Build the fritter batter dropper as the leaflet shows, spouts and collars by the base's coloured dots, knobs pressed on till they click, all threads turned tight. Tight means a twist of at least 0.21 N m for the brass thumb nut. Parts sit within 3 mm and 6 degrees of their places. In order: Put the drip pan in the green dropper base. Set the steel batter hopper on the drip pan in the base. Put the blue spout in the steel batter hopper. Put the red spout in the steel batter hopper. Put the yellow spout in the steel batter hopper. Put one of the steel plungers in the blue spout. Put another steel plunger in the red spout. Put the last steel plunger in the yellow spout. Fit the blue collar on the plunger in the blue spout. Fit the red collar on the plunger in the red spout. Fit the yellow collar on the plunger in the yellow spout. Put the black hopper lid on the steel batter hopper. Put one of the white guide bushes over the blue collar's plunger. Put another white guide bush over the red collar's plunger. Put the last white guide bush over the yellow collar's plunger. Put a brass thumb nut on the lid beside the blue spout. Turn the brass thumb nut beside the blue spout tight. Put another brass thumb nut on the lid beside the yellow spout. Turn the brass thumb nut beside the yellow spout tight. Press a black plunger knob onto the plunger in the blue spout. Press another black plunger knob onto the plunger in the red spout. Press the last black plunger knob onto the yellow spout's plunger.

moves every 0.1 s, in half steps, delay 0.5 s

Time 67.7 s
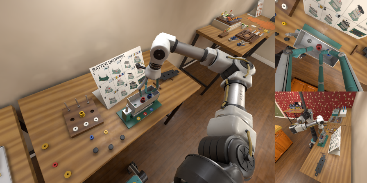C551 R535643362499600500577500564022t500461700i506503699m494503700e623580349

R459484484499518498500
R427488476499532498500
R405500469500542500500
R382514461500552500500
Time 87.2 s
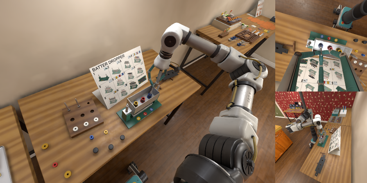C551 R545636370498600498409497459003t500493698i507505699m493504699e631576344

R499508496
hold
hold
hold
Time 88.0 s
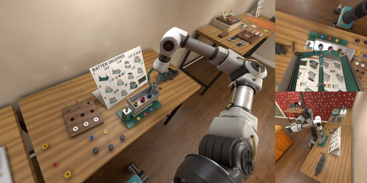C551 R545641370498600498409497459003t500493698i507505699m493504699e631578344

Rt500499500i501501500m499501500
Rt500498500i501501500m499501500
Rt500496500i503502500m497502500
Rt500495500i504502500m496502500
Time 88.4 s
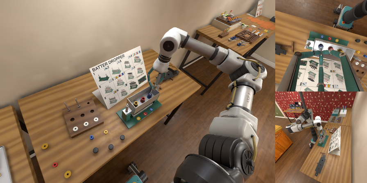C551 R545641370498600498409497459004t500492699i507505699m493504699e631578344

Rt500495500m496502500
Ri502501500
hold
Ri501500500
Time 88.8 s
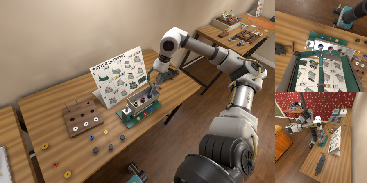C551 R545641370498600498409497459008t500490699i509506699m491505699e631578344

R499494496t500500501m499500501
R499476496
R499454496
R495438497
R488436495e488476503
R460456490e468464513
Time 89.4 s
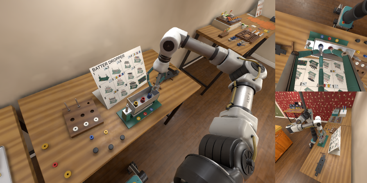C551 R545641370498600498409497459019t500484699i513508699m486508699e631578344

R426480484e445462525
R392504481e417460536
R368518479
R357528476502500499500
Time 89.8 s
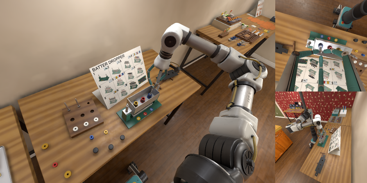C551 R545634370497600498409497459019t500484700i514508699m485508700e630576344

R355532474
R357534476
R357534476e371488521
R357536476e367492514
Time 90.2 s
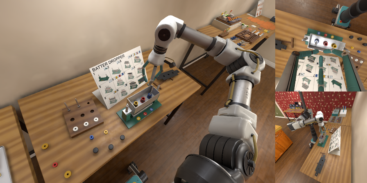C551 R534629368498600498409497459019t500484700i514508699m485508700e620568348

R357536476
R359538475502500499500
R359538475
R359540475
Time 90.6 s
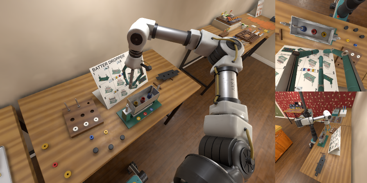C551 R507635364499600498409499459019t500484700i514508699m485508700e597563355

R359540475
R361540477
R361542477502500501500
R377540479
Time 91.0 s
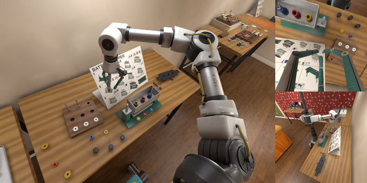C551 R481642360500600498409499459019t500484700i514508699m485508700e570562357

R398534481
R428524486
R456514491
R478508493
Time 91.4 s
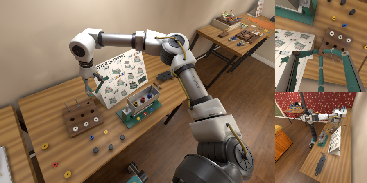C551 R455650356500600498409500459019t500484700i514508699m485508700e544567352

R489504497
hold
hold
hold
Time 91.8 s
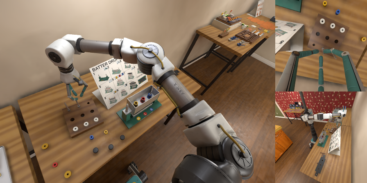C551 R435657353501600499409500459019t500484700i514508699m485508700e524574344

hold
hold
R499516498502500499500
R498534499
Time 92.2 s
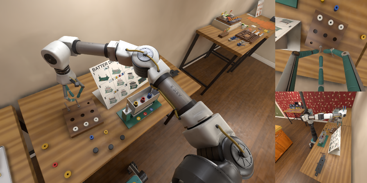C551 R432658352500600499409500459019t500484700i514508699m485508700e521576342

R498542499
R499536498
hold
R501508496
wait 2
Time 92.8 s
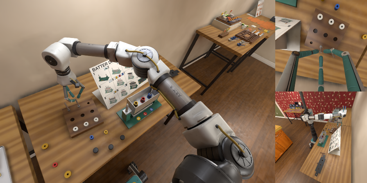C551 R432661353500600500409500459019t500484700i514508699m485508700e521577342

hold
Rt500504500i498499501m503499500
Rt500506500i496498501m505497500
Rt500506500i496498500m505497500
